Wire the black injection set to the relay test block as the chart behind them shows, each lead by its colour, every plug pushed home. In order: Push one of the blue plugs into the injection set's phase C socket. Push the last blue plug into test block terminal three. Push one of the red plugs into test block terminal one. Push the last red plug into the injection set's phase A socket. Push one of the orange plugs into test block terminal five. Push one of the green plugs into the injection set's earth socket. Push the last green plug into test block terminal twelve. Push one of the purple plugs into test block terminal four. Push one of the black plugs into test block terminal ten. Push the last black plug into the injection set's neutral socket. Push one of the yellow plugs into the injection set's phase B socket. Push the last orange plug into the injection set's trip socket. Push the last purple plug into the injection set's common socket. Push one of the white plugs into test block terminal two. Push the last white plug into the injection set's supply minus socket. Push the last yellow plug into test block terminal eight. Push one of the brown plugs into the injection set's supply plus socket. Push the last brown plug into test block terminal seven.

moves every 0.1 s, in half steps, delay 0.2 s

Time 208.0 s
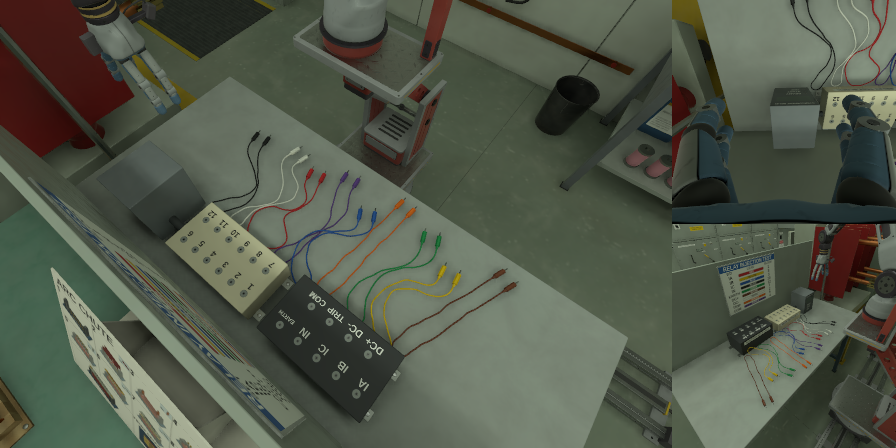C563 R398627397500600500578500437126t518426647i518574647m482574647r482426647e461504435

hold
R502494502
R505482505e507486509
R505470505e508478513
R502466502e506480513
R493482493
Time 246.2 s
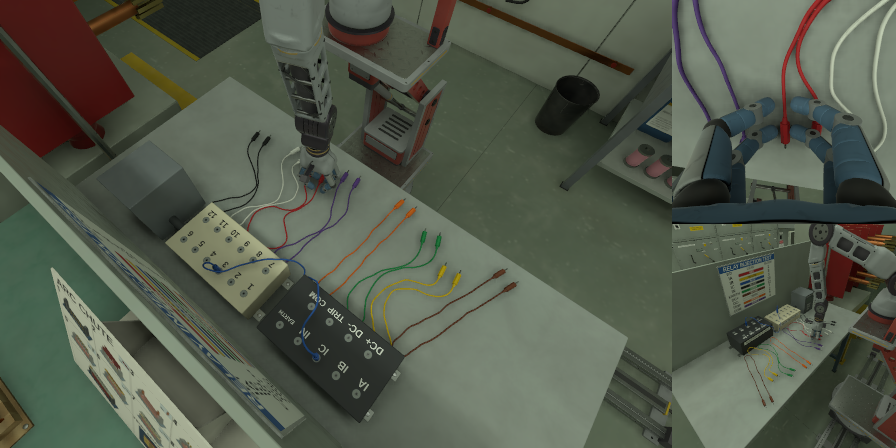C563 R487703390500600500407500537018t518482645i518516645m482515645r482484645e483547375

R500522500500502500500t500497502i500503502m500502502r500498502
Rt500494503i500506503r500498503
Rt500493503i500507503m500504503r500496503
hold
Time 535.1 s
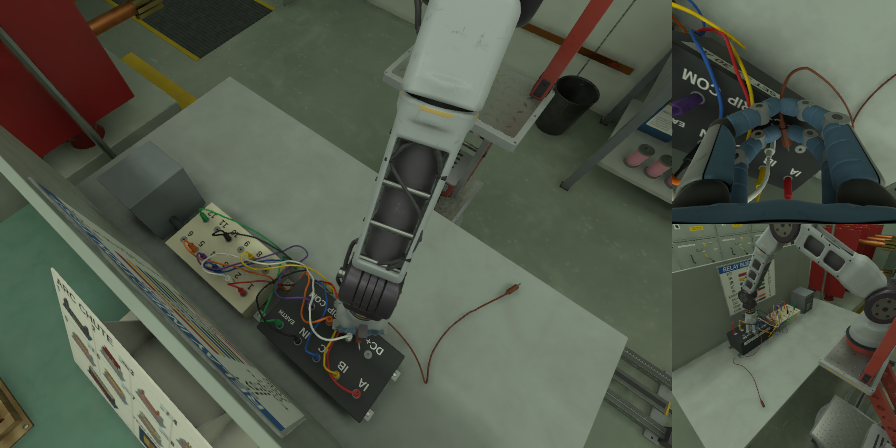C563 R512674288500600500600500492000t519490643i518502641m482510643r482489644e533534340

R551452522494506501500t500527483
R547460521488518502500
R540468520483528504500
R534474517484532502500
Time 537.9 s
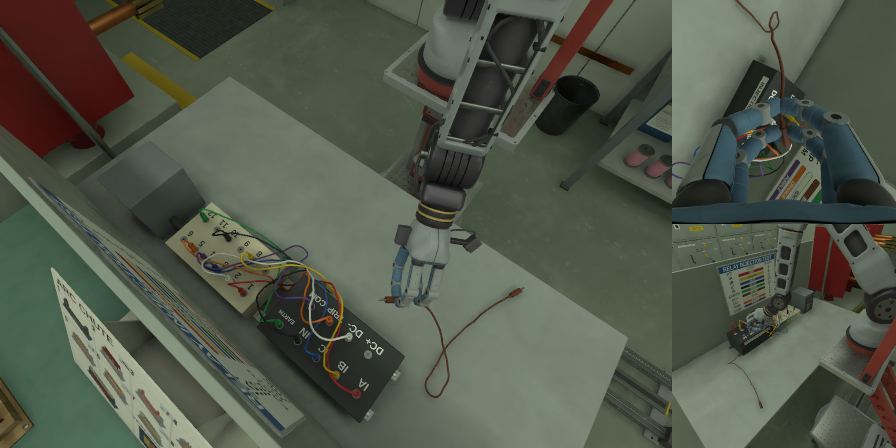C563 R531649292483574435505435425000t519492643i518502641m482510644r482489644e548511355

R493500491478524483500
R493500491478526483500
R496500489476528484500
R494500489476528484500
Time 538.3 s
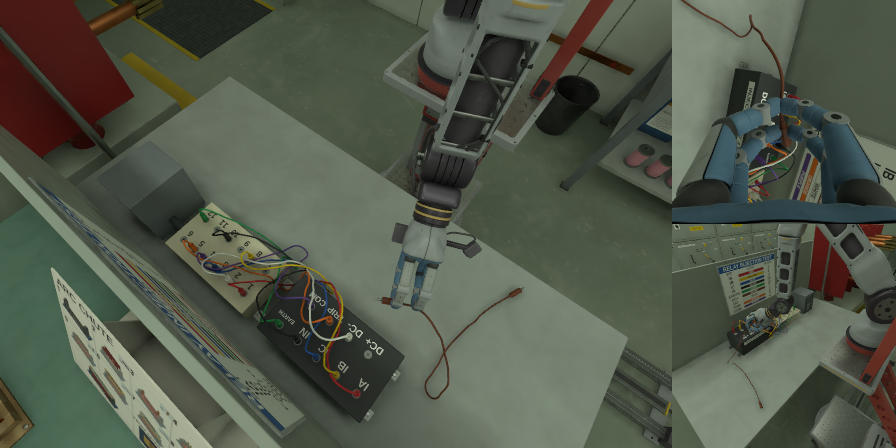C563 R530649290479564426479423439000t518492643i518502641m482510644r482489644e547515350

R494502489476526484500
R492500489474524484500
R492502489474524482500
R492502489474524482500
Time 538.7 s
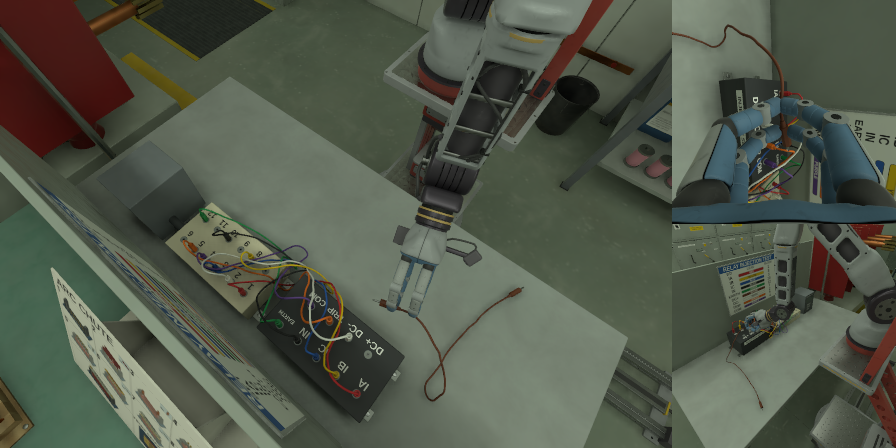C563 R528648288471554421460418459000t518492643i518502641m482510644r482489644e549521345

R494504489474524482500
R494504489474522482500
R492504489472522482500
R490506486473520480500
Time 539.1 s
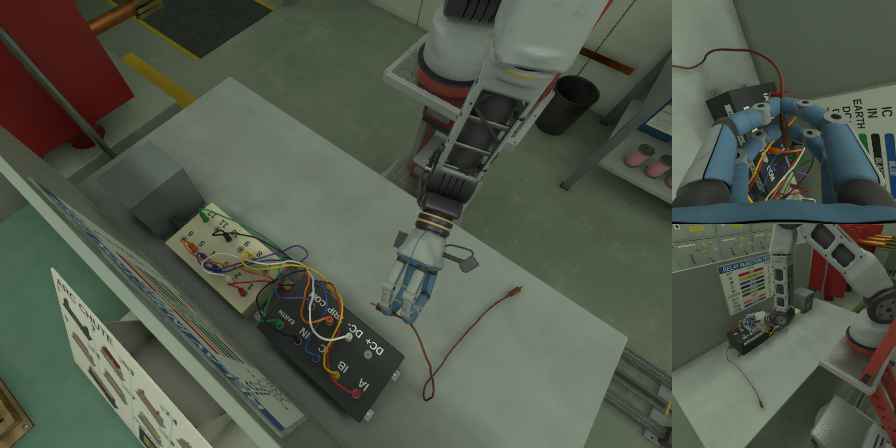C563 R526649285464544418443420482000t518492643i518502641m482510644r482489644e550527340

R492506487473520480500
R492506489473518480500
R492506487470518482500
R490508488471518480500
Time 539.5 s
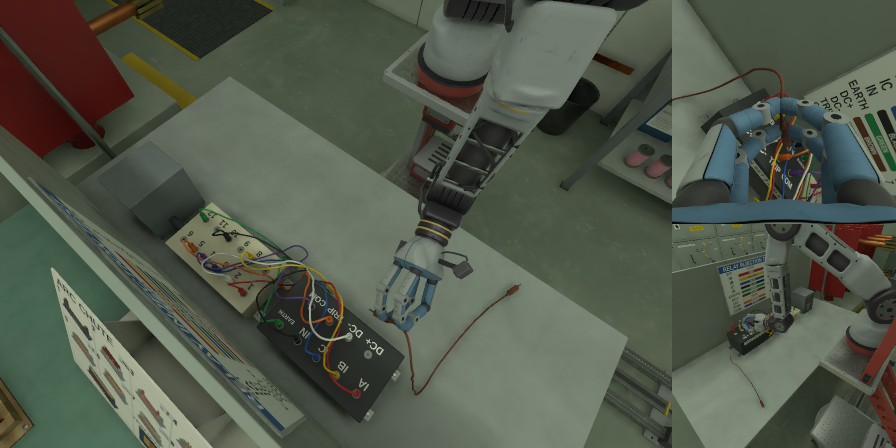C563 R524649282457533416431428506000t518492643i518502641m482510644r482489644e552535335

R492508489471516480500
R492508489471516480500
R492510487471514480500
R492510489471514480500
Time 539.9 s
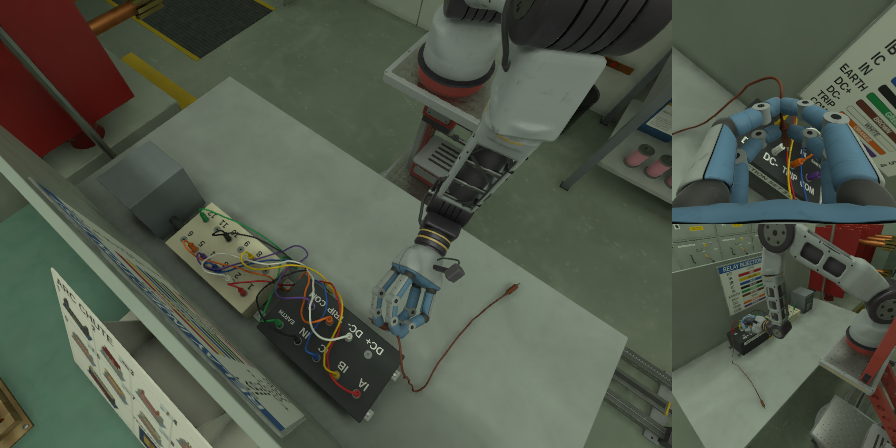C563 R522651280451523416423442529000t518492643i518502641m482510644r482489644e553543330

R490512488469514479500
R492512489469514479500
R492514489471512480500
R492514489471510480500
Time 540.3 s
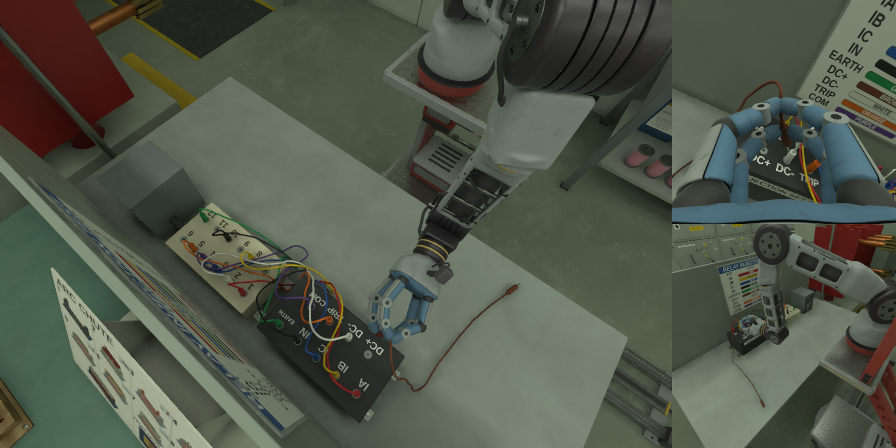C563 R520652278446514417420460545000t518492643i518502641m482510644r482489644e554549327

R492518489469510479500
R492520489469510479500
R494522489474508482500
R493522491482506487500
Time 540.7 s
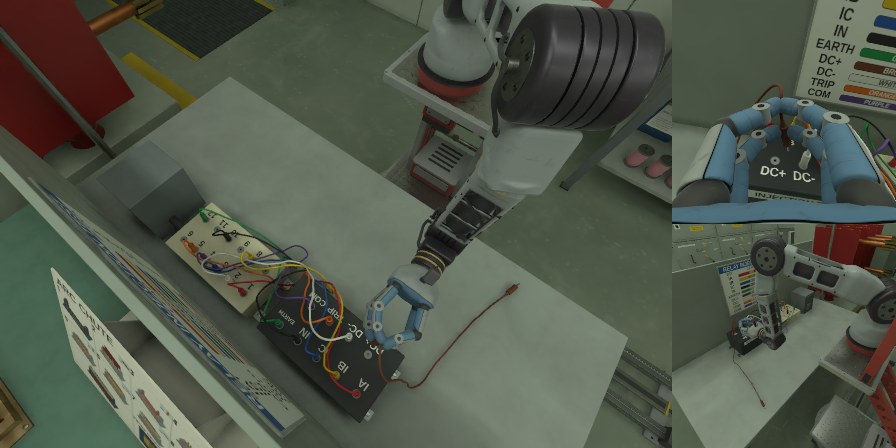C563 R518656275440504420420487559000t518492643i518502641m482510644r482489644e556560323

R495522493
R497520495
R498514498
R498508500
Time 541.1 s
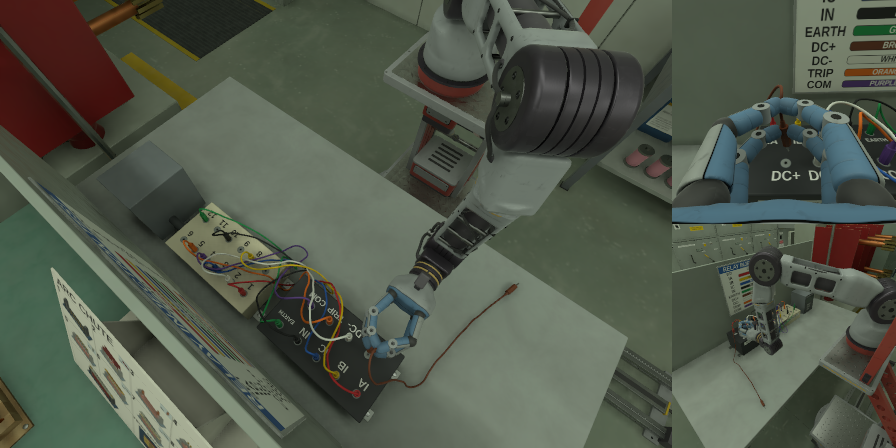C563 R517660273437500422422500563000t518492643i518502641m482510644r482489644e556566322

R498504500
hold
hold
R500502500498500498500
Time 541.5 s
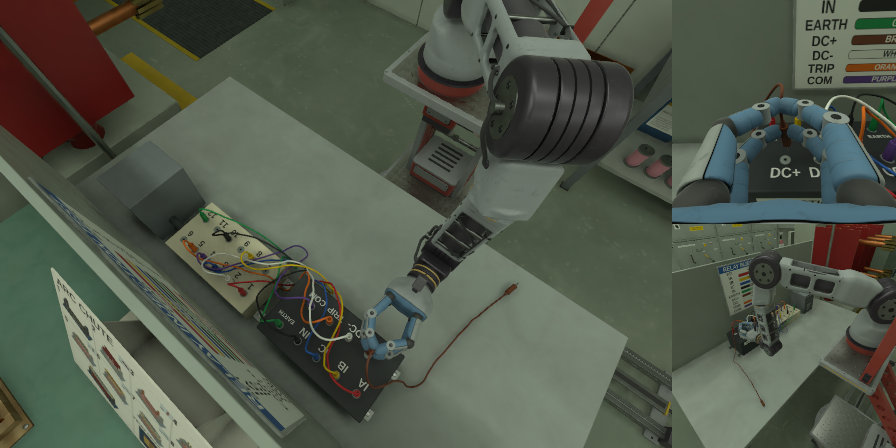C563 R517662273438500422422500562000t518492643i518502641m482510644r482489644e556567321

R500506502493500491500
R497508504488500484500
R495510505486500482500
R495510503490500488500
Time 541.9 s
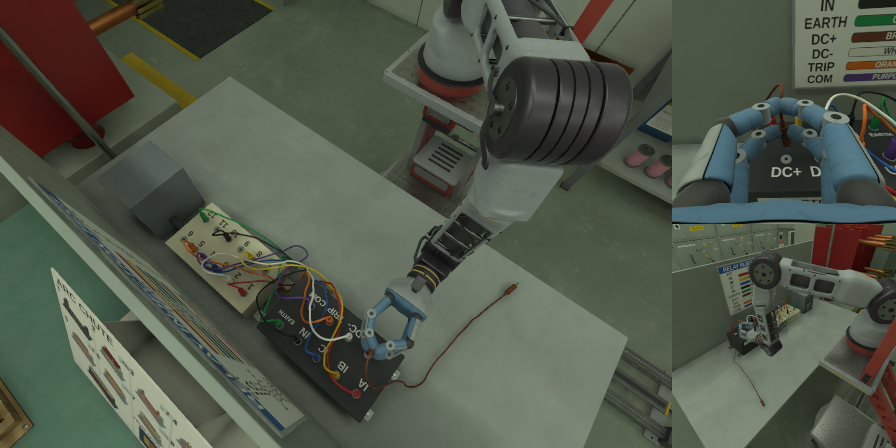C563 R517662273438500422422505562000t518492643i518502641m482510644r482489644e556568321

R498512500
R500512500
R500512500
R500512500
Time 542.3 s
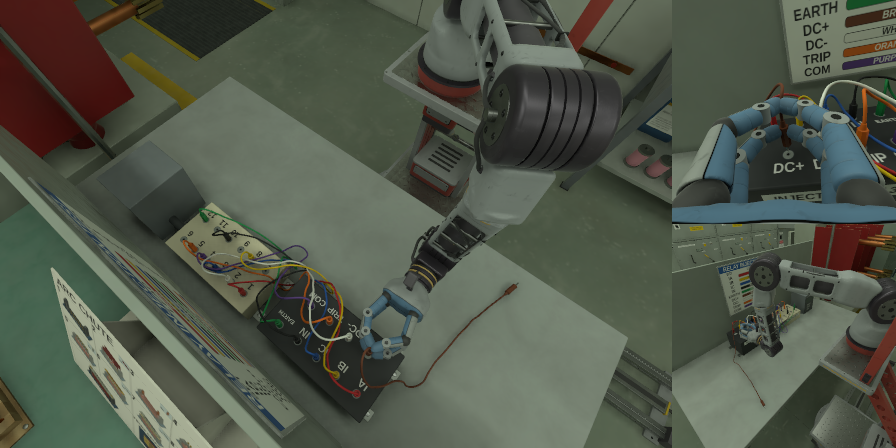C563 R516664274438500422423514562000t518492643i518502641m482510644r482489644e555570321

R500512500
R502512500
R500514500
R500516502
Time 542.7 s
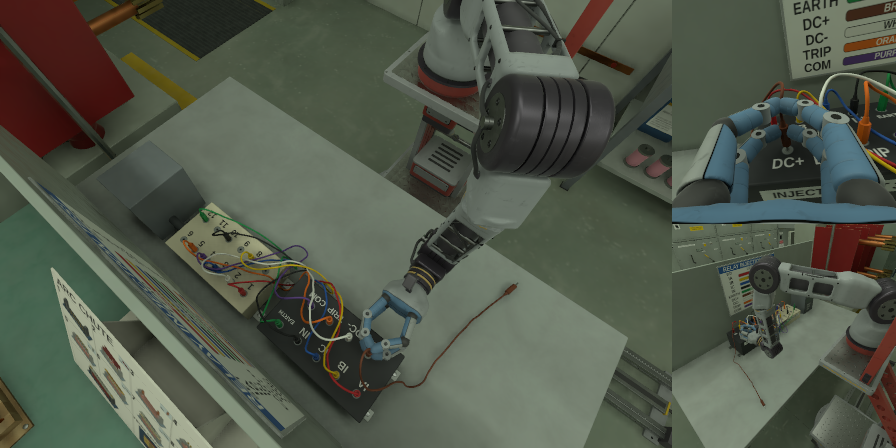C563 R516667274438500422423514562000t518492643i518502641m482510644r482489644e555573320

R500514502
R502518502
R500520502
R500522502
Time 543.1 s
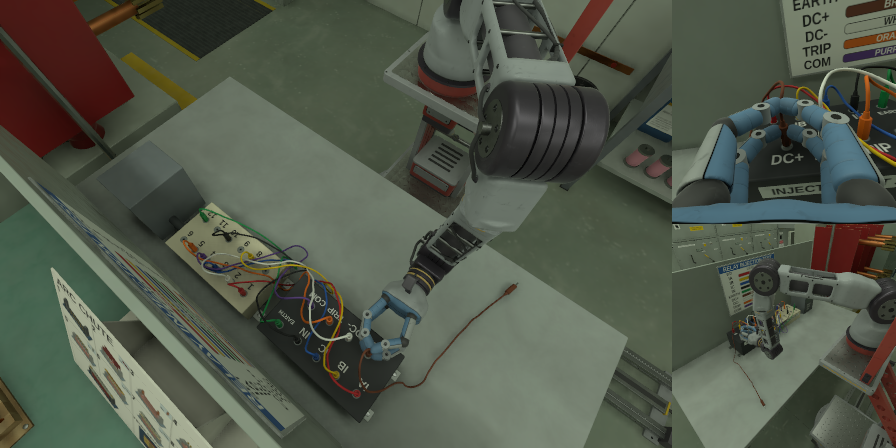C563 R516668274438499422423514562000t519492643i518502641m482510644r482489644e555575320

R500518502
hold
hold
R500512502t500526483m500460471r500542470
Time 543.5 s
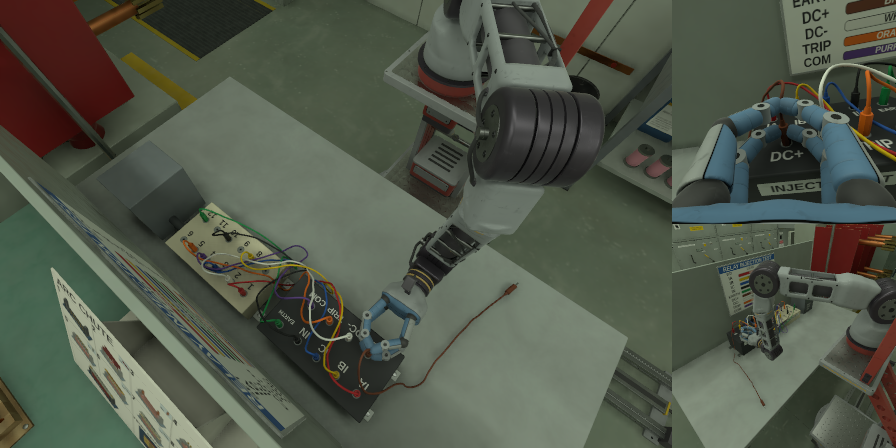C563 R516670274438499422423514562000t519492643i518502641m482510644r482489644e555576320

R500508502t500517490i500479486m500471482r500531481
R500506500t500497500i500504500m500496497r500506497
R500502500t500482503i500524505m500515502r500486502
R502500502t500479503i500526505m500519502r500482502
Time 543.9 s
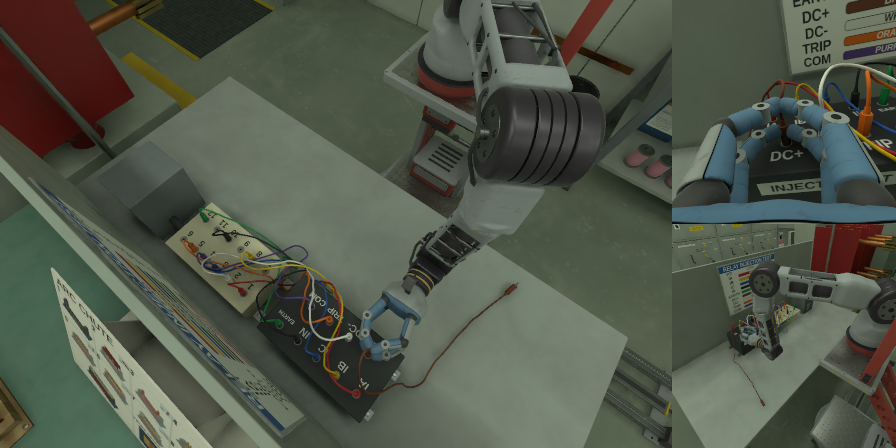C563 R516670274438499422423514562000t519491643i518502641m482511644r482489644e555575320

R505498507t500484502m500520502r500481502
R517496521500498500500t500495501m500509501r500491501
R529492537502494498500m500502501r500498501
R545484553507488493500r500501500
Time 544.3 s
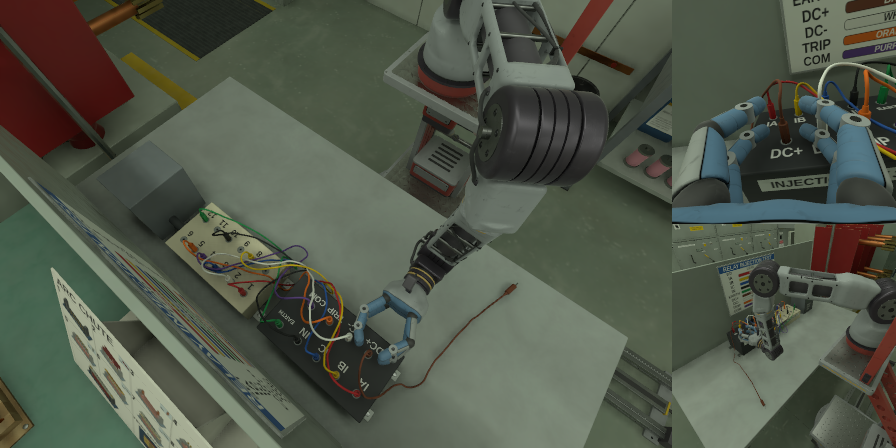C563 R518670276438500422422514561039t519472646i518527646m482530646r482471646e556575320

R554476560512480486500m500498500
R554472556515478480500
R548474545518478476500
R545478535520480473500
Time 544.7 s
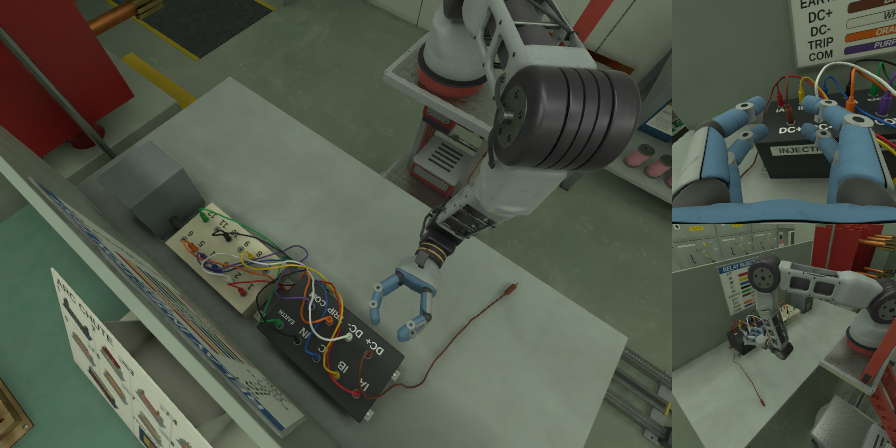C563 R528665287448511415417517553039t519472647i518528646m482528647r482472647e559565321

R540480530522482471500
R541482524523484469500
R539484522523486469500
R542486518523488469500
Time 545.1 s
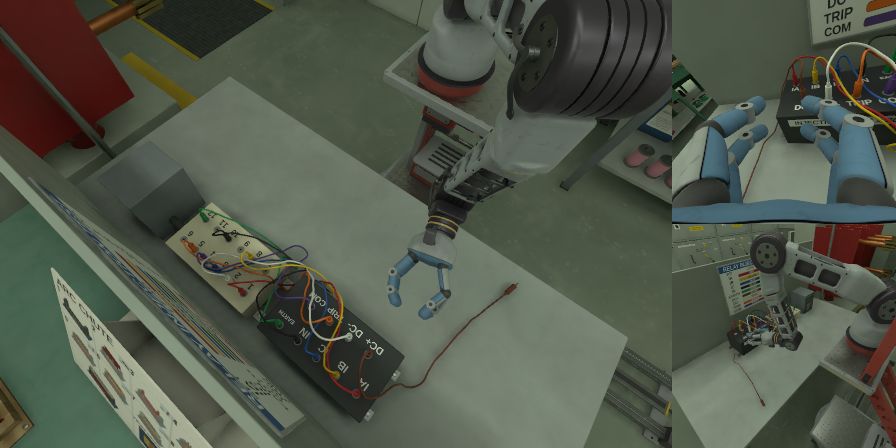C563 R537662294464534413415527546039t519472647i518528646m482528646r482472646e558549327

R540488516523490469500
R540492514523490469500
R540494514525492467500
R542496514527496470500
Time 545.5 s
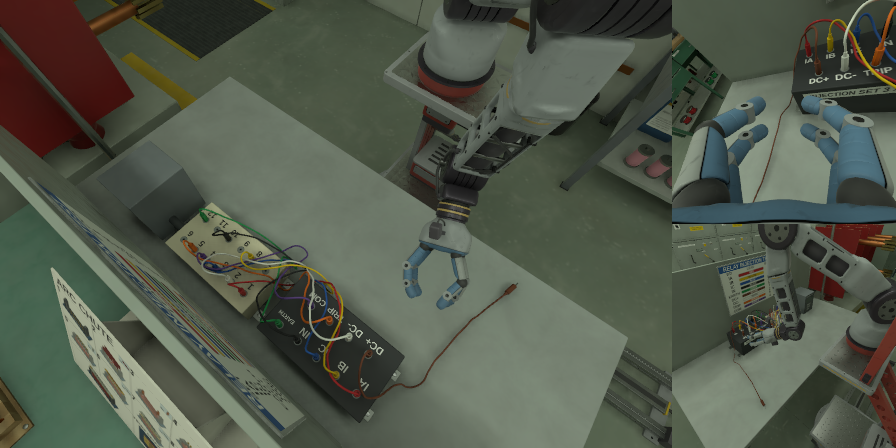C563 R546660298480553418419538544039t519472647i518528646m482528646r482472646e558533335

R547498513528498472500
R553502512530502474500
R559504513534504477500
R565508512535504481500
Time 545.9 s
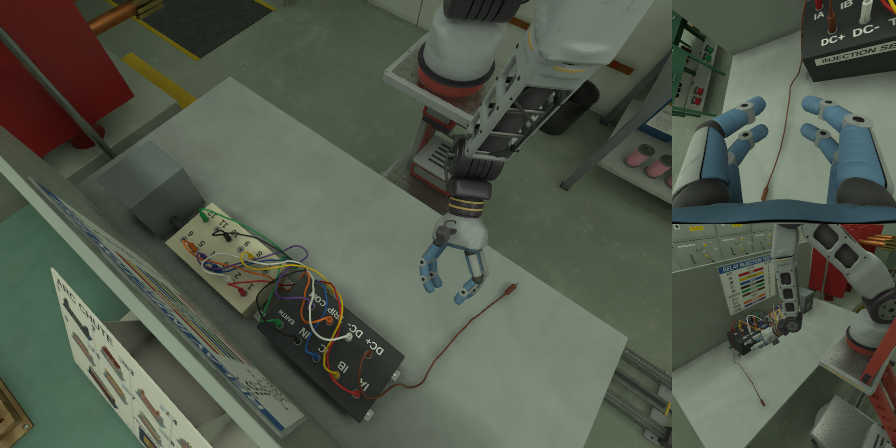C563 R556660301493571430427544552039t519472647i518528646m482528646r482472646e561521343

R565512510537504483500
R569518510539504485500
R571524510538504487500
R575532509540506492500
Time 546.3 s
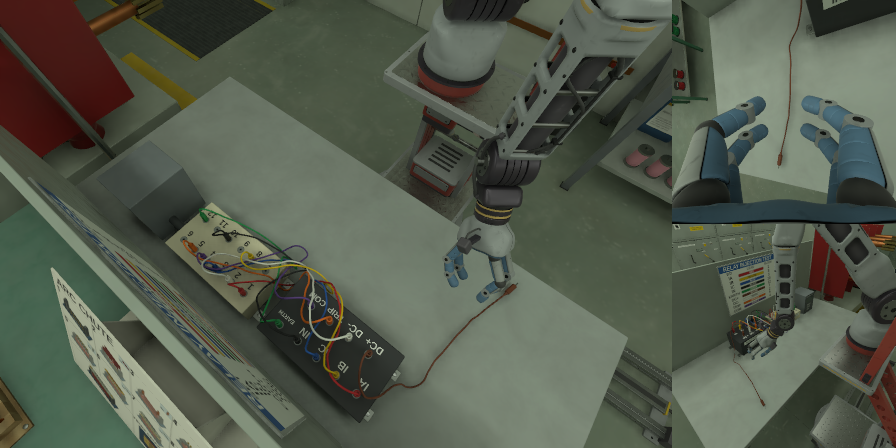C563 R570663304501587451434537565039t519472647i518528646m482528646r482472646e570515348

R577540509539506494500
R582548508539506496500
R582558508540506500500
R582572506538506504500
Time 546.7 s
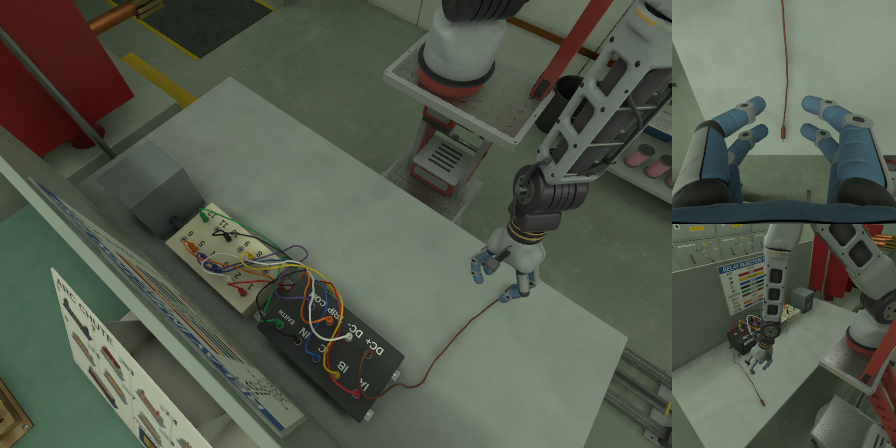C563 R584670307503596473438523575039t519472647i518528646m482528646r482472646e578517347

R574580507534504505500
R556578506522502503500
R534566503
R516548500502498500500
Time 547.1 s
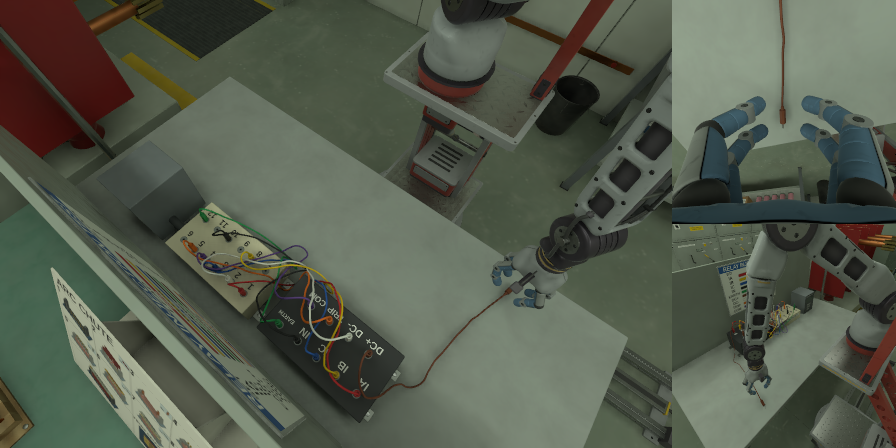C563 R601687309500600500440500580039t519472647i518528646m482528646r482472646e593534337

R506532501
R502516500
R500506500
R500502500
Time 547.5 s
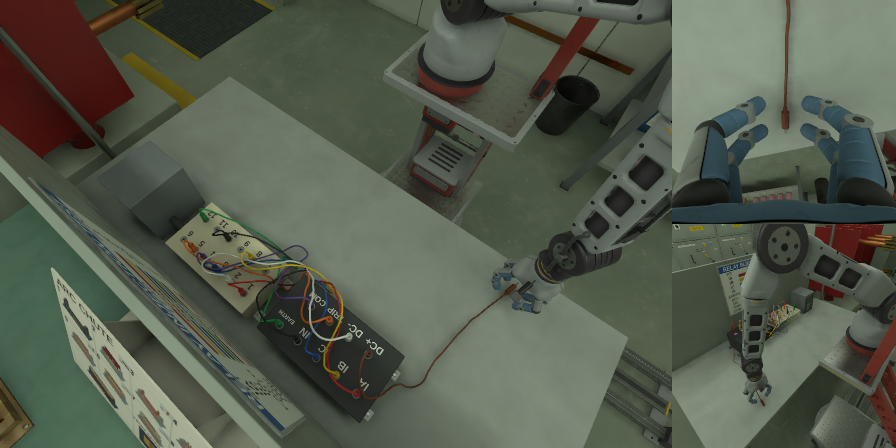C563 R603695309500600501440499580039t519472647i518528646m482528646r482472646e596541334

hold
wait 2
R500508502t500504500i500497500m500497500r500503500
R501518504500502500500t500505500i500496500m500495500r500505500
R501524504t500505500
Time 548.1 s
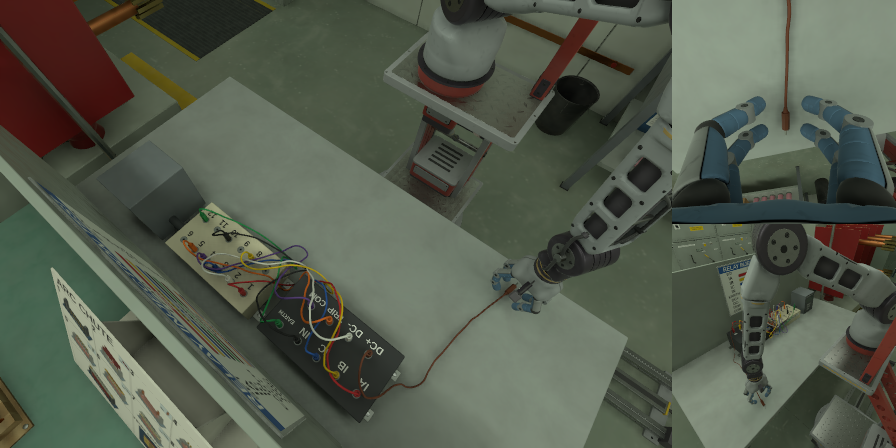C563 R603695309500600500440500580039t519473647i518528646m482528646r482472646e596542334

R500526502t500505500i500496500m500495500r500505500
R500526500i500496501m500495500r500505500
R500526500i500496501
R500522500t500503499i500497499m500497499r500503499
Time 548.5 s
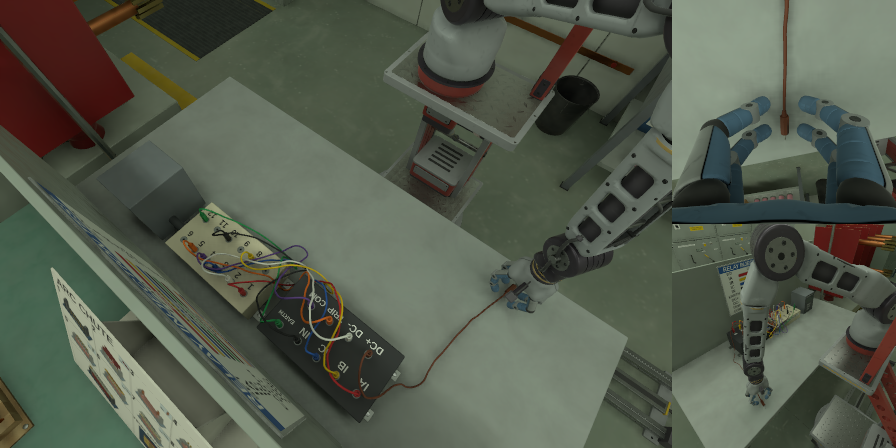C563 R603700310500600500440499580028t519479647i518523646m482522646r482478646e597546332

R500520500t499500500i500498500m500499500r500501500
R500520500
R500524500t500499500
R500526500t500504499i500494499m500494499r500506499
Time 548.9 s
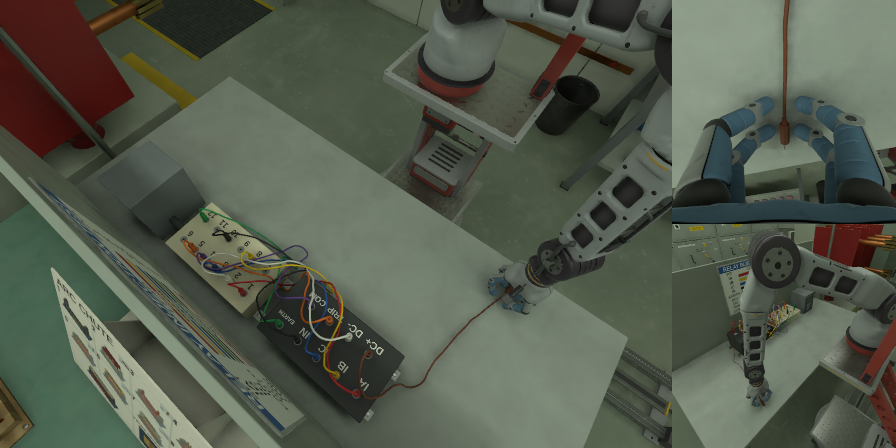C563 R603703310500600500440500580022t519482646i518520646m482519646r482481646e597549331

Rt500508497i500488496m500488496r500512496
Rt500513495i500481493m500481493r500518493
R497522506500500500500r500515494
Rt500504500i500494499m500491498r500509498
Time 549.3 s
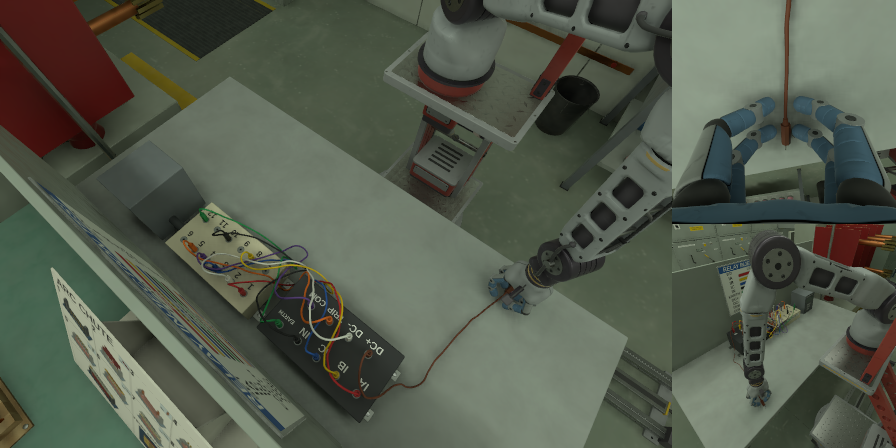C563 R604704309500600500440500580015t518484644i518516644m482515644r482485644e597549331

Rt500496503i500504503m500499502r500501502
Rt500491504i500511504m500506504r500494504
Rt500494503i500507503m500503503r500498503
Rt500505499i500492497m500488497r500513497
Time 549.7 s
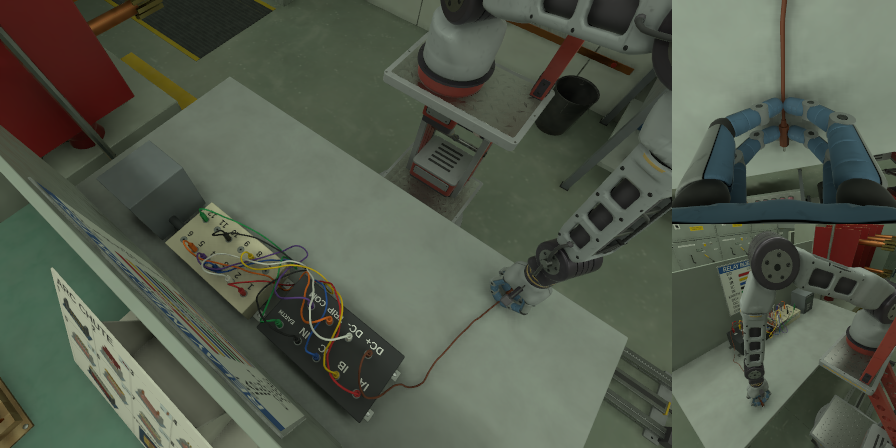C563 R603704310500600499440501580001t518491643i518508643m482511643r482488643e597549331

R499520504t500518492i500474486m500472486r500530485
Rt500527483i500463473m500460472r500541472
Rt500525484i500465474r500541472
Rm500460473
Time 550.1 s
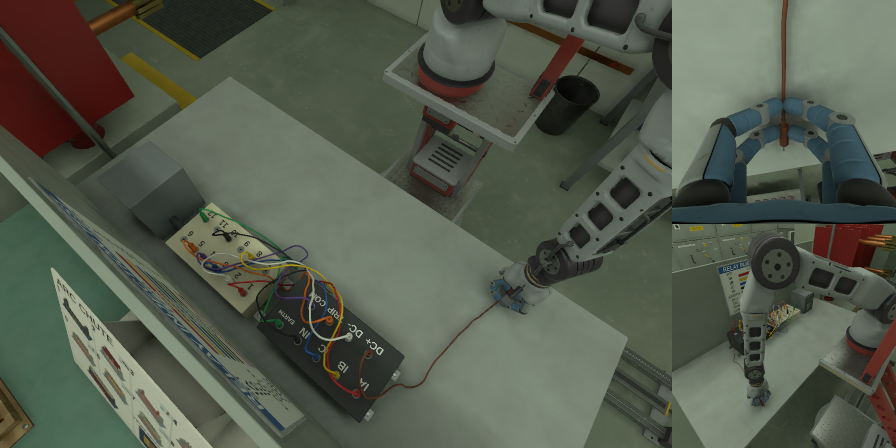C563 R604704309501600499441501580000t518493643i518506642m482511643r482489643e597549331

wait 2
R497508506
R495494507
R487474508502502500500t500525484
R476454509500504500500i500466475m500460472r500542471
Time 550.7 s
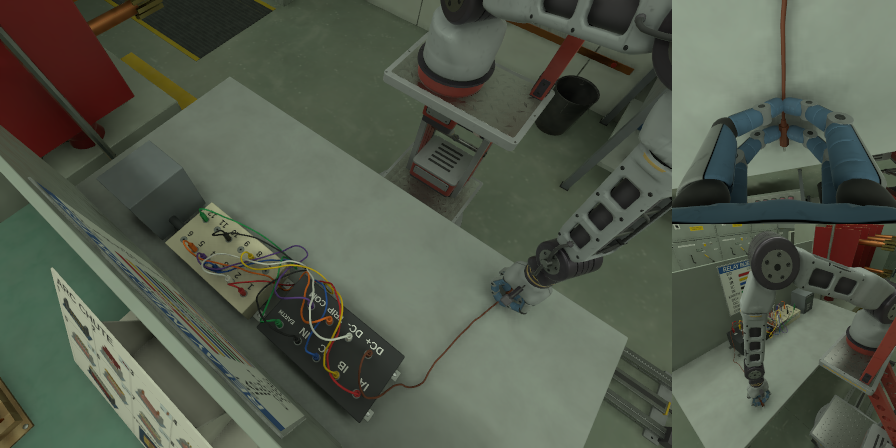C563 R603704310500600500441501580000t518494642i518505642m482510643r482488643e597549331

R458438514498508500500t500526483m500460471
R439428519498512500500r500542470
R422430525492512499500i500466474m500459470
R415438528486508498500t500527482i500466474
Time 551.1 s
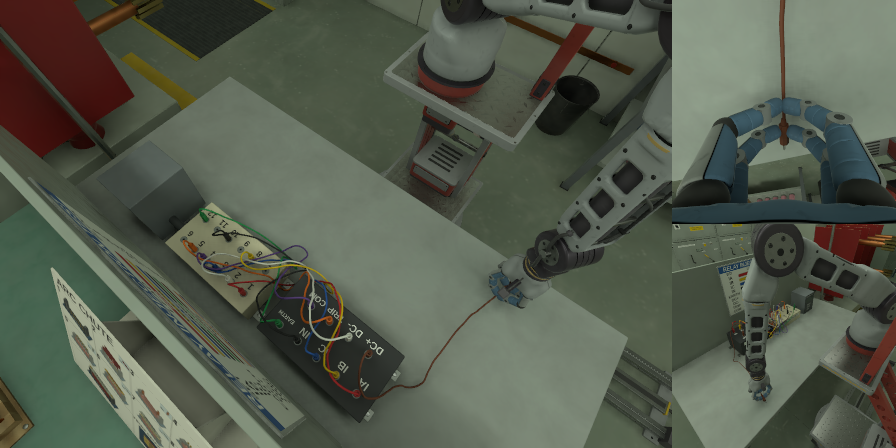C563 R597694312501600499444501583000t518493643i518505642m482510644r482489644e590537335

R409446529482506499500
R405452529480508501500
R401458528478508501500
R401460528477508503500
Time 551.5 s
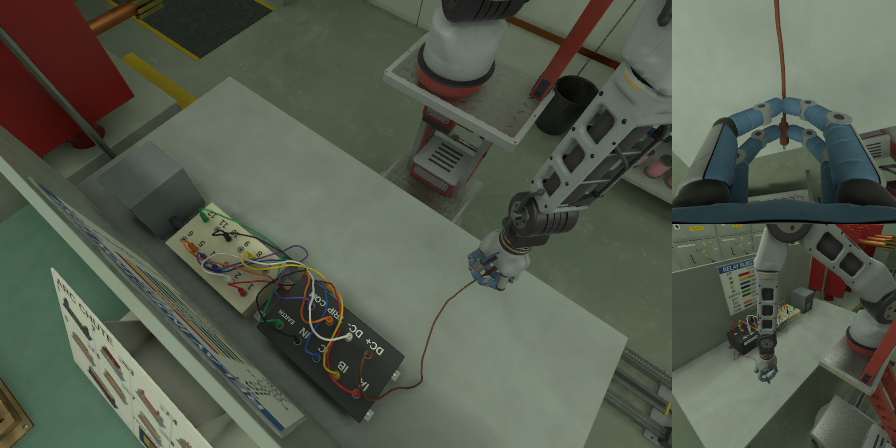C563 R579681317501599488449511586000t518493643i518505642m482510644r482489644e575524341

R399464526477510507500
R399466526476510509500
R398470523476510511500
R398472519476510513500
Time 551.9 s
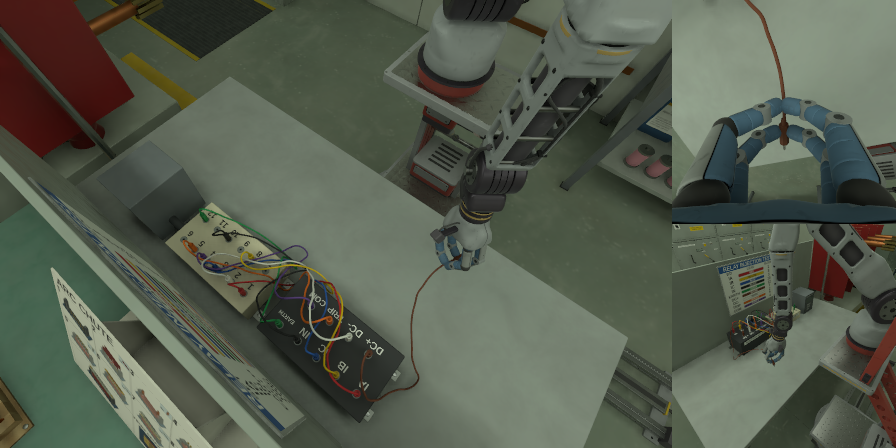C563 R558673322498596472455524586000t518493643i518505642m482510644r482489644e558518346

R398476507478510515500
R398478495477508517500
R396480491479508519500
R396482493479508521500
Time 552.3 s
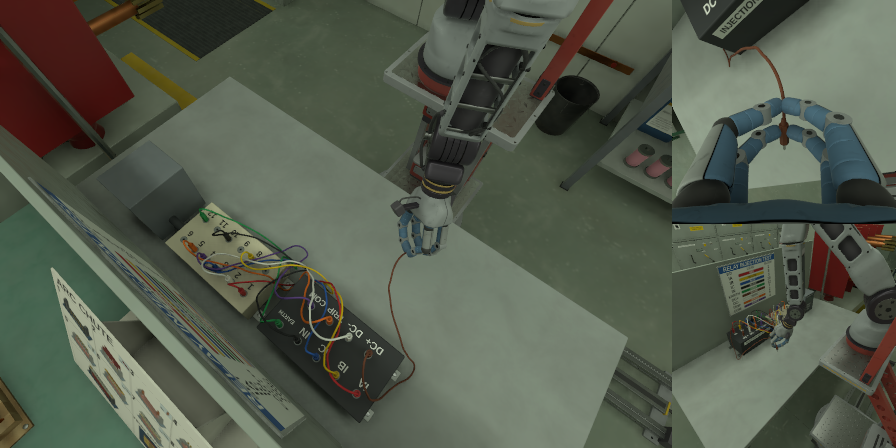C563 R537667325488589457458535584000t518493643i518504642m482510644r482489644e542516351

R395482499480506525500
R396484505480506529500t501525483r500542469
R399486513479506531500
R406490519481504534500
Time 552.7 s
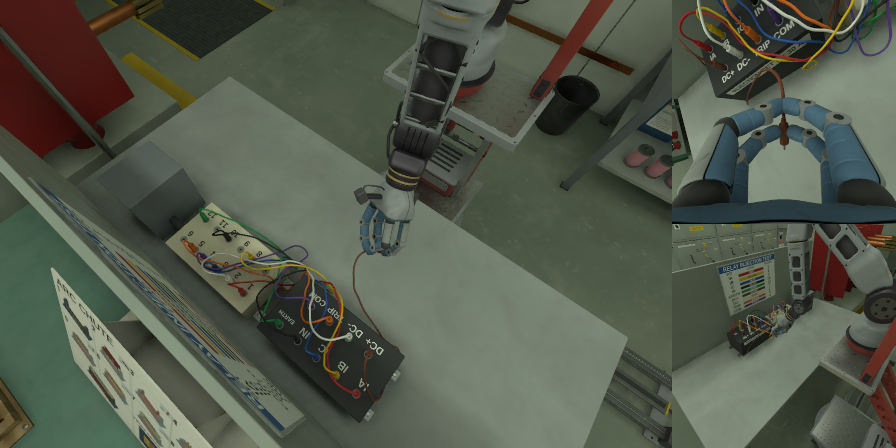C563 R517663323475580446456540580000t518495643i518504642m482510644r482489644e532518353

R416492524481502534500
R424496525483502534500i500465473
R428500522483500536500
R432500512485498536500
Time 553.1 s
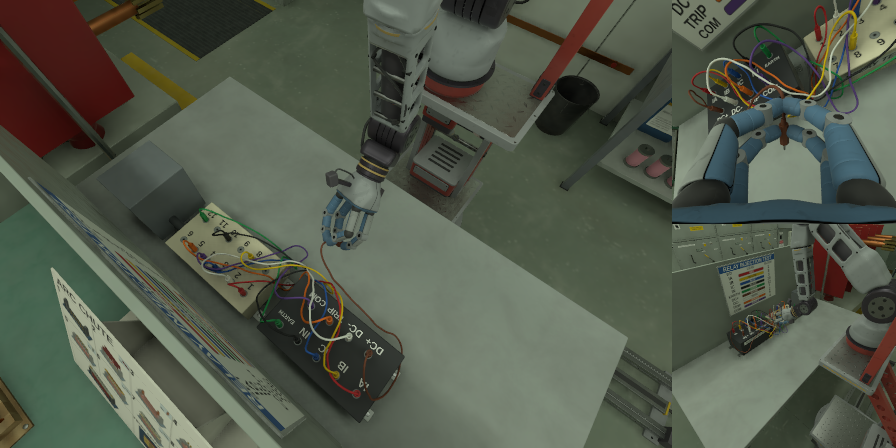C563 R495660327455562436448540575000t518495643i518505642m482510644r482489644e513529355

R433504502487496536500
R434506492489496537500
R437512489491496537500
R441512487491496537500
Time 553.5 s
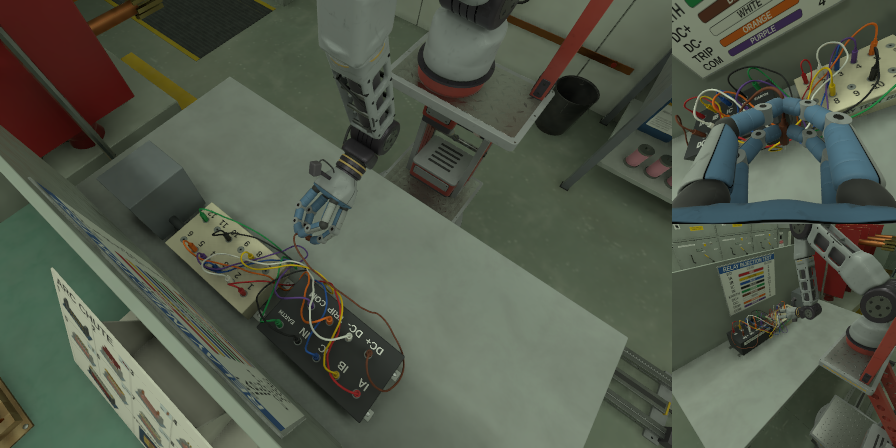C563 R480660328443542429437533570000t518495643i518505642m482510644r482489644e499543356

R446516484493496537500
R450520483493494537500
R456524481494494538500
R462528480495496536500
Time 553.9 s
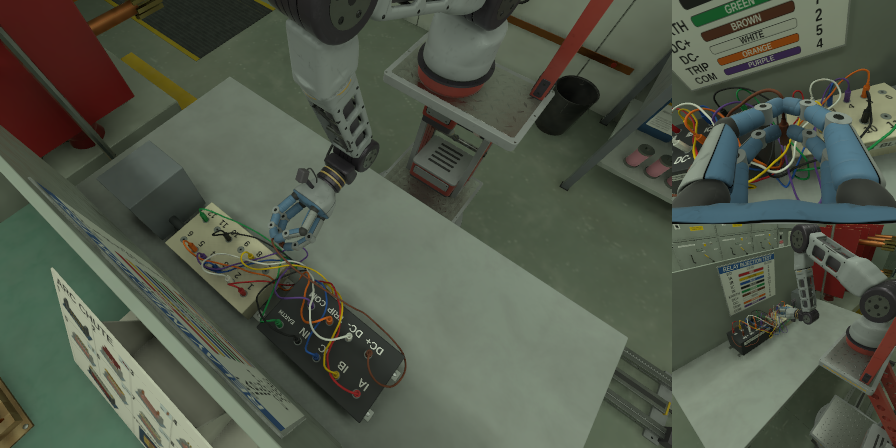C563 R468662325437521425428519566000t518495643i518505642m482510644r482489644e491559357

R472530482495496532500
R480530487496496526500
R487528490498498514500
R491524491
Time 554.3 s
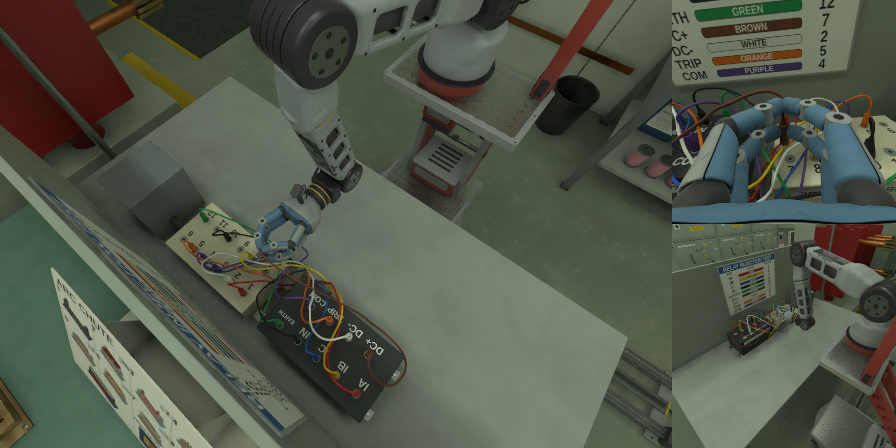C563 R461668321437503423423503563000t518495643i518505642m482510644r482489644e486574357

R495518495
R498512498500500500500
hold
hold
